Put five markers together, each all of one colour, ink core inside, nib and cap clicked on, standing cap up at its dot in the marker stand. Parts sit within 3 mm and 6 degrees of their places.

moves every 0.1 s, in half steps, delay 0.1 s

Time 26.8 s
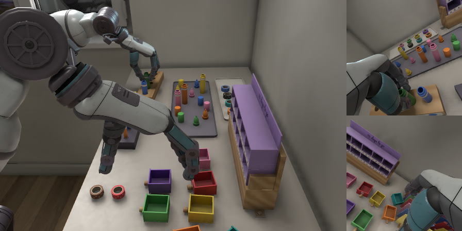C534 R484581335500600500600500497119t521486652i530630654m506630655e374581279 L470616500504600500401504486012t522459653i534427654m509427655e329577511

L501512498t500501500i500499500m500499500
L500504500
Li500499500m500499500
Lt500501500i500499500m500499500
Lt500503500i500497500m500497500
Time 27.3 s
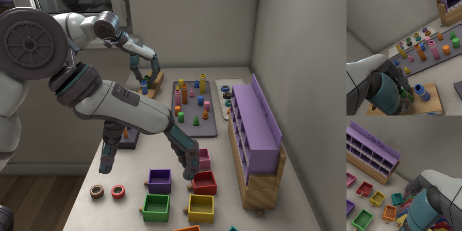C534 R484581335500600500600500497119t521486652i530630654m506630655e374581279 L470618499504600500401504486015t522461653i534425654m509425655e328578510

Lt500505500i500496500m500496500
Lt500503500i500496500m500495500
L500496500t500501500i500498500m500498500
L503480499t500502500i500496500m500496500
L507460492t500506500i500493500m500493499
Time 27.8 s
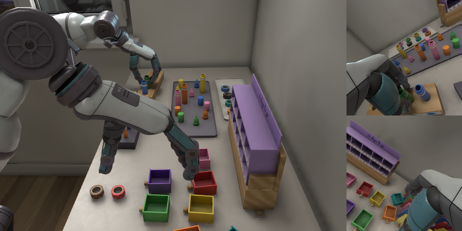C534 R484581335500600500600500497119t521486652i530630654m506630655e374581279 L470618499504600500401504486024t522465653i534421654m509420655e328578510

L527442471500498500500t500505500
L548438446m500497500
L567446427
L576460420502498501500
L579474415
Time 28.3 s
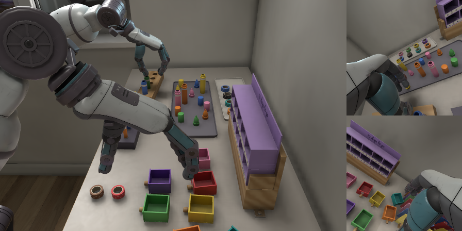C534 R484581335500600500600500497119t521486652i530630654m506630655e374581279 L480605489504600500401504485035t521470653i534414654m509414654e340578508

L577482414500496500500
L572492419
L564500429
L547510448500498500500
L530510468
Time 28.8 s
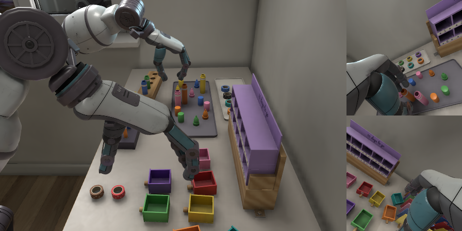C534 R484581335500600500600500497119t521486652i530630654m506630655e374581279 L498602469503600501401503483035t521470653i534414654m509414654e362580494

L513506485
L504502495
L500500500
hold
hold
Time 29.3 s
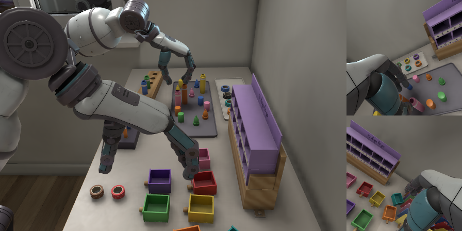C534 R484581335500600500600500497119t521486652i530630654m506630655e374581279 L500603466503600501402503482035t521470653i534414654m509414654e366581490

L500514500t500496500i500503500m500503500
L500530500i500504500m500505500
L498550499i500504500
L500556500t500498500i499500500m500501500
L500556500t500494499i499502500m500502499
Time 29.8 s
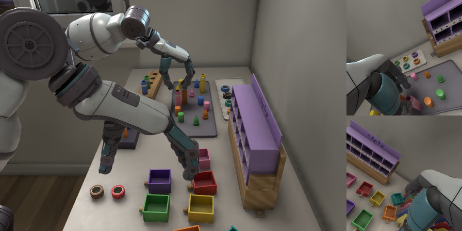C534 R484581335500600500600500497119t521486652i530630654m506630655e374581279 L501610466503600501402503482027t522466653i534418654m509419654e364582489

L500544500t500499500i500502500m500502500
L500528500t500497500i500504500m500504500
L500516500i500504500m500504500
L500508500t500497500i500504500m500505500
Lt500497500i500504500m500504500
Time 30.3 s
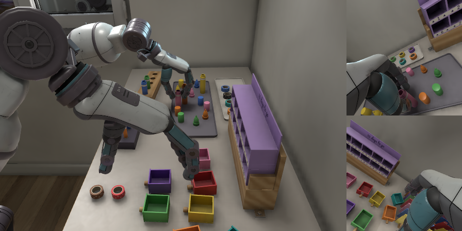C534 R484581335500600500600500497119t521486652i530630654m506630655e374581279 L501618466503600500402503482019t522462653i533422654m509423654e362584487

Lt500497500i500504500m500504500
Lt499502500i500504500m500499500
Li500504500
Li500505500
Li500505500
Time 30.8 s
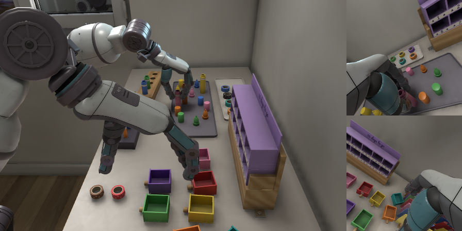C534 R484581335500600500600500497119t521486652i530630654m506630655e374581279 L501619466503600500402503482017t521463653i533428655m509424654e362585487

Li500505500
Lt501496499i500500499m500502499
L499490504t501493499i500500499
L494472511i499501499m500503499
L489452532500498500500
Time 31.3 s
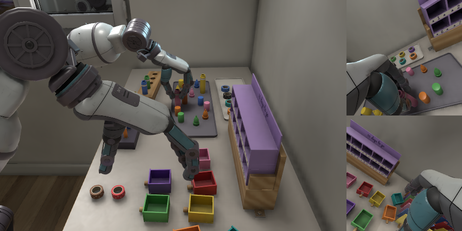C534 R484581335500600500600500497119t521486652i530630654m506630655e374581279 L500618467503600501402503482013t522461653i534431654m509424654e362584487

L479440563500496500500m500504499
L468442588t500495499e472470564
L463452604500498500500t500493498i500503499
L461462609500498500500t500492498m500504498
L460470611t500492498m500505498
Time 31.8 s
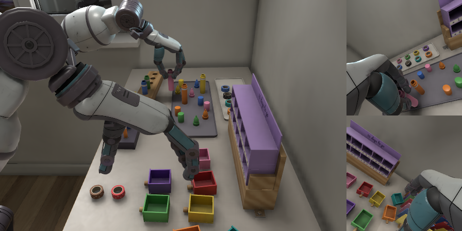C534 R484581335500600500600500497119t521486652i530630654m506630655e374581279 L494604485504600501402504480011t522460653i533432654m509425654e357579499

L460476613499496502500t500491498i499504499m500506498
L460484613
L459494615500496500500t500490498m499507498
L459502615t500490497
L461514609500496500500
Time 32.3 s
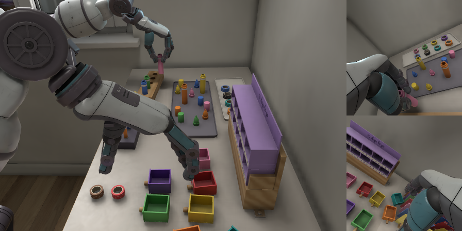C534 R484581335500600500600500497119t521486652i530630654m506630655e374581279 L483600513503600501403504477011t522460653i533432654m509425655e345571513

L467522599
L472530577
L482528553502498501500
L490520528
L496510511
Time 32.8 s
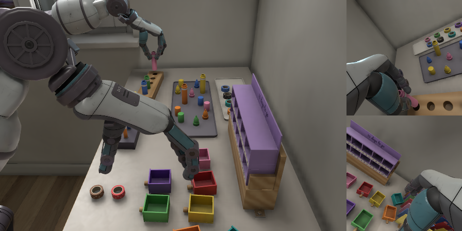C534 R484581335500600500600500497119t521486652i530630654m506630655e374581279 L476606533503600501403503476010t522460653i533432654m509425655e336567519

hold
hold
L500508500
L502514501
L502522501
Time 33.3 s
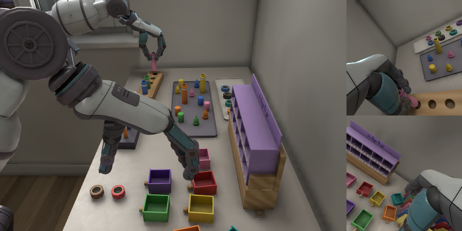C534 R484581335500600500600500497119t521486652i530630654m506630655e374581279 L476608534503600501403503476010t522460653i533432654m509425655e335568519

L500522500
L499528496504500499500t499490498m500507497
L498530493507500498500
L499534491509500499500
L499532496508500501500t499493498i500502499m500505498
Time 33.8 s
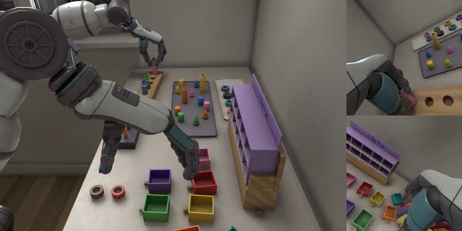C534 R484581335500600500600500497119t521486652i530630654m506630655e374581279 L476614533504600504403504476010t521460653i533433654m509425655e335570518

L501522498504500499500t500497499i500501500m500502499
L503512499t500500499i500499500m500499500
Lt500501500
Li500499500m500499500
Lt500501500i500498500
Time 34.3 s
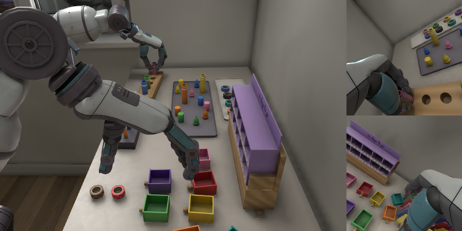C534 R484581335500600500600500497119t521486652i530630654m506630655e374581279 L476618533504600507403505476014t521462653i533432654m509424655e334572516

Lt500503500i500496500m500497500
Lt500505500i500492500m500495500
Lt500504500i500491501m500496500
Lt500498500i500495501m500501500
L501488498t501500500i500495500m500499499
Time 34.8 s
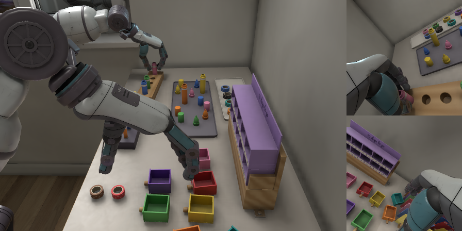C534 R484581335500600500600500497119t521486652i530630654m506630655e374581279 L476618533504600507403505476025t521466653i533422655m509419655e334572516

L506468496t500504500i500493500m500496500
L529454482498498499500t500506500i500493500m500494500
L560452461
L586462440497498501500
L596474433497500501500
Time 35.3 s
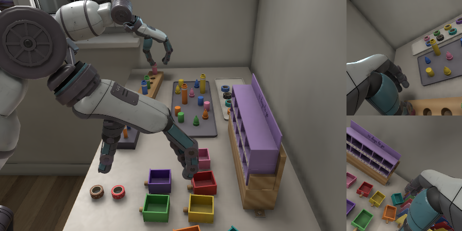C534 R484581335500600500600500497119t521486652i530630654m506630655e374581279 L484610528504600506403505475035t521470653i533415655m509414655e340571515

L600484430497500501500
L599490432
L599490432498498499500
L599492432496498499500
L594492433
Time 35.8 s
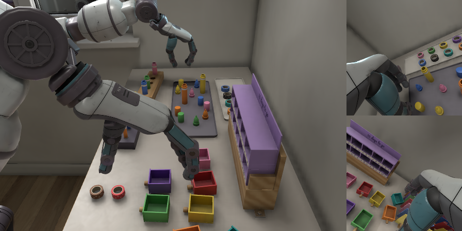C534 R484581335500600500600500497119t521486652i530630654m506630655e374581279 L508606511502600503404503474036t521470653i533414655m509414655e366571503

L588488439
L569488452498500499500
L547488467
L524492485499498497500
hold
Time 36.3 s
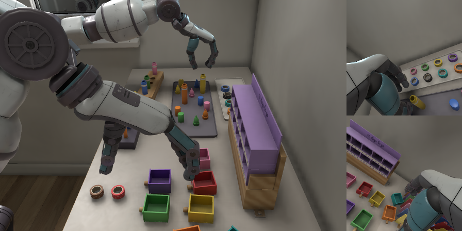C534 R485581334500600500600500497119t521486652i530630654m506630655e374581279 L526603498502600501404502474036t521470653i533414655m509414655e385567491

L500500500
hold
hold
L500516500t500496500i500503500m500503500
L501532498t500497500i500501500m500501500
L499550497t501493499i500503499m500503499
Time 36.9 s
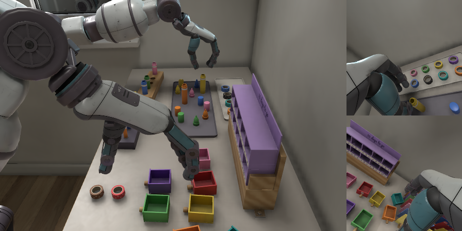C534 R484581335500600500600500497119t521486652i530630654m506630655e374581279 L527604498504600501404504473034t521469653i533415655m509415655e386567490

L501556498t500498500i500503500m500503500
L501554498t500497500i500502500m500502500
L500546500t500501500i501500500
L500528500t500498500i500503500m500503500
L497516501t500496500i500505500m500505500
